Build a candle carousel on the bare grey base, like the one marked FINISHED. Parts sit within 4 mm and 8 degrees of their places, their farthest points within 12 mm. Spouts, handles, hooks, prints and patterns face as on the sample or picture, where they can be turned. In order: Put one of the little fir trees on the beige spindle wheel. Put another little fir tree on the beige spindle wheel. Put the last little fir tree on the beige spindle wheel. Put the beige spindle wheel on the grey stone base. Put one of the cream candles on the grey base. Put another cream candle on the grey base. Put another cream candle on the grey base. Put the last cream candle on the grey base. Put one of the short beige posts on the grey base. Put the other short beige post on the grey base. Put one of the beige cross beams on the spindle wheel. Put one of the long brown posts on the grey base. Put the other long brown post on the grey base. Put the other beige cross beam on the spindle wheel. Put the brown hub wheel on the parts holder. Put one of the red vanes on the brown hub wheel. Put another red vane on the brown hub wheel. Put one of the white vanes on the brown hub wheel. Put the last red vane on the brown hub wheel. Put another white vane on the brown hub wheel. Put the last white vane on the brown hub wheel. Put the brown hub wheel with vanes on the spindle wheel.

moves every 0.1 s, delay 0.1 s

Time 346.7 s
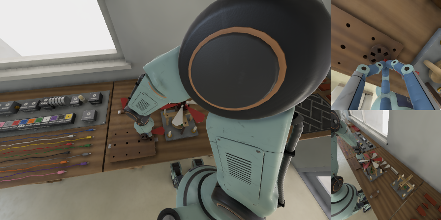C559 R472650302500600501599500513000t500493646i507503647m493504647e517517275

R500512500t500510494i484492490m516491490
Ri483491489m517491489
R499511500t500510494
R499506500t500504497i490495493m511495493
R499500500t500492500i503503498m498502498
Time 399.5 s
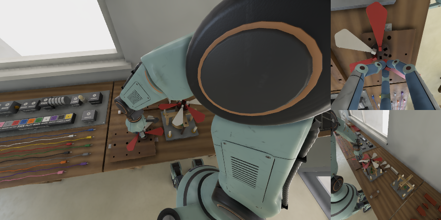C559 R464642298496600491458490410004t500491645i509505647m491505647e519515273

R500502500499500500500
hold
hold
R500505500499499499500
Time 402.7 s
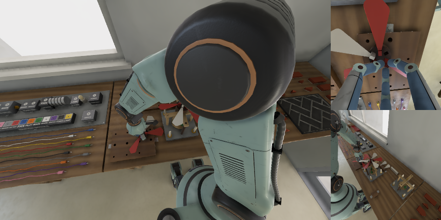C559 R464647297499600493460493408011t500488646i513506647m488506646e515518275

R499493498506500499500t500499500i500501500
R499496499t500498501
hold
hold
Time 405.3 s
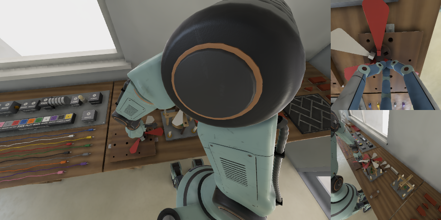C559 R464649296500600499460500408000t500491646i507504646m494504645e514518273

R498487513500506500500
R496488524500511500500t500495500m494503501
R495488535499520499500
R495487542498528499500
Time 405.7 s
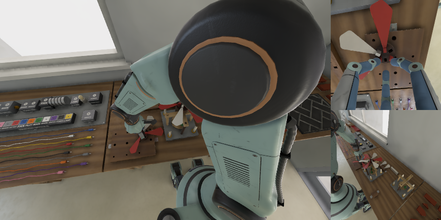C559 R463644302500600499452500412029t500477647i519511647m481511647e515517274

R496490543498531499500
R498494541499533499500
R501498537499534499500
R503501535499534499500
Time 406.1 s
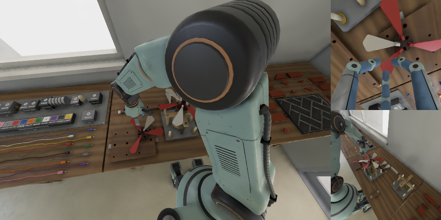C559 R461640322501600496415499448030t500477646i520511647m480511647e514523282

R506504533499533498500
R509506531499533498500
R512508528499534498500
R515509526499534498500
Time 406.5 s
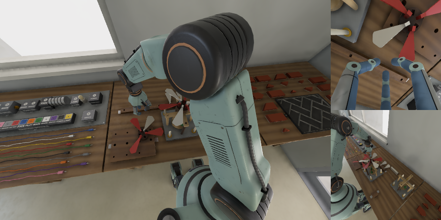C559 R464641334501600494401500489030t500477646i520511647m480511647e514527288

R518509524499533497500
R521510522499534497500
R524509520499534497500
R527508518499533497500
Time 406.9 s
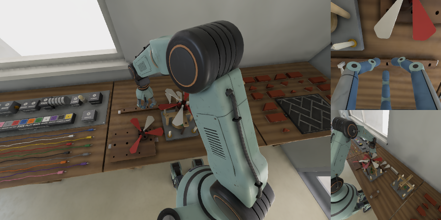C559 R473646346501600491411505545030t500477646i520511647m480511647e516532296

R529506516499533496500
R533505515499534496500
R537504514499533496500
R540503513499532496500
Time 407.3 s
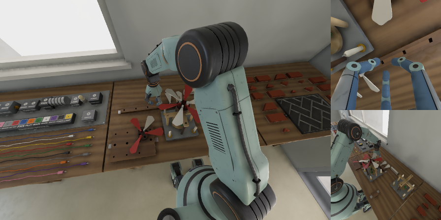C559 R484649352501599489440510579030t500477646i520511647m480511647e520533299

R541502511499528496500
R540502509499523496500
R530502506500515497500
R518502504500508499500
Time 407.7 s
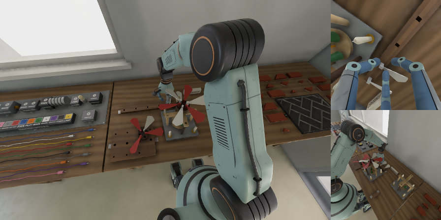C559 R504650357502599486481514597030t500477646i520511647m480511647e529532302

R508501502
hold
R500500500500500499500
hold
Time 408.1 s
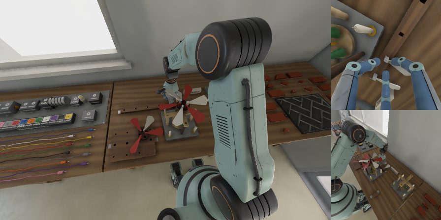C559 R507650358501599486486514598030t500477646i520511647m480511647e530532302

hold
R500504499
R500508498
R500514498
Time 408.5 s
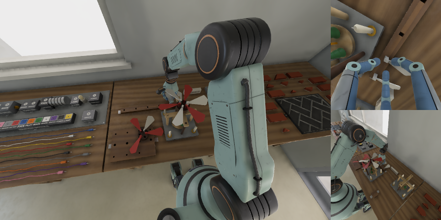C559 R507651357502599486486514598030t500477646i520511647m480511647e530533303

R500517498
R500515498
R500510499
R500505500
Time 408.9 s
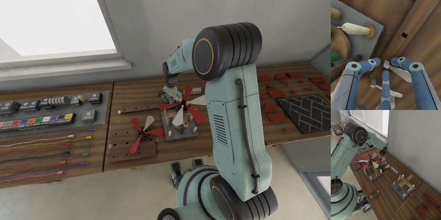C559 R507657356502599486486514598030t500477646i520511647m480511647e529535305

hold
hold
hold
Rt500505500i496498500m505497500
hold
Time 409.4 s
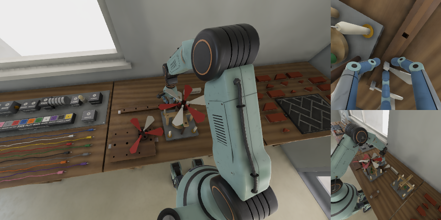C559 R507658356502599486486514598029t500478646i519511647m481511647e529536305

Rt500505500i496497500
Rt500505500i495497500m505497500
Rt500505500i495497500m505497500
Rt500505500i495497500m505497500
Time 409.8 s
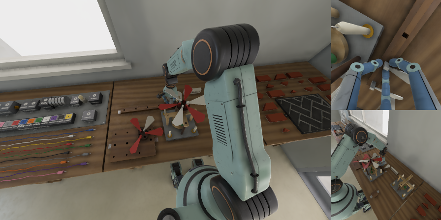C559 R507658356502599486486514598015t500484647i514508647m487507647e529536305

Rt500505500i495497500m505497500
Rt500505500i495497500m505497500
Rt500505500i499500499m501500499
Rt500501499i496499498m504498498
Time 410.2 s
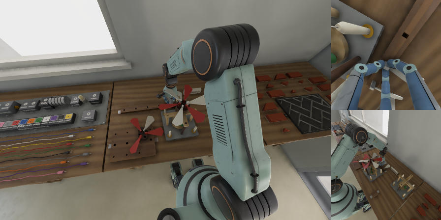C559 R507658356502599486486514598007t500490647i511506647m489506648e529536305

Rt500504497i492496495m508496495
Rt500506496i488494494m512494494
Rt500508496i487493493m513494493
hold
Ri488495493
Ri488496494
hold
R500496500
R500490500
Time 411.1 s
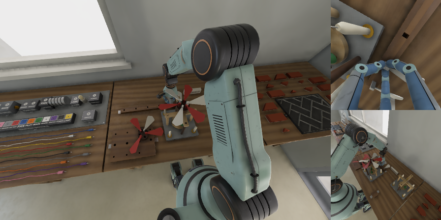C559 R507658356502599486486514598004t500490646i510504646m491504647e529536305

R500485500
R500482500
R495484499500499500500t500505497m513497493
R486488498500497501500
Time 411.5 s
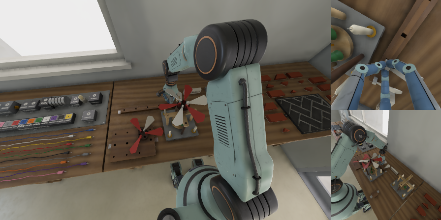C559 R507652356502599486486514598003t500492645i510504646m491503646e530532302

R473492496501491502500
R460492493501484502500i487497494
R453489487501477503500
R451486481502471504500
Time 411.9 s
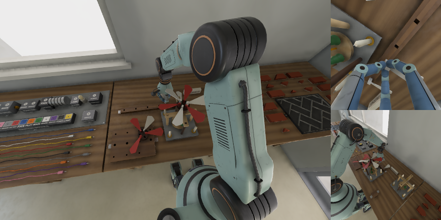C559 R493648354502599488468512594003t500492645i510504646m491503646e523531299

R457483474503467504500
R468480466503465504500
R478481459503465504500t500504498i487497493m514498493
R485484455502465503500
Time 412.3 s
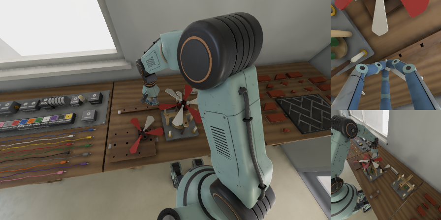C559 R477640342501600493426506567003t500492645i510504647m491503646e520524288

R487489452502465503500
R486495450502465503500
R484501449502467502500t500503498
R481507447502470501500
